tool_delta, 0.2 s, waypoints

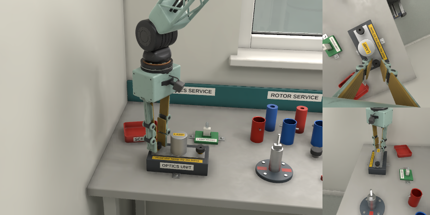R -14 665 1077, 0 100 0, -66 0 -75, 34. Base. Camera 745, 0 46 89, 100 0 0

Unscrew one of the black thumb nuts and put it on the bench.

R500500500500500541500 B500500500
